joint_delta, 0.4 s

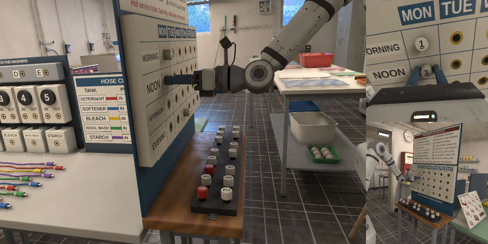R joints -31 22 112 33 -51 -20, 688 271 1160, 99 11 2, 11 -99 -6, 37. Torso joints 462. Camera 400 917 1249, 36 -89 -28, -93 -36 -7

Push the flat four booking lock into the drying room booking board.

R506464525483558500507
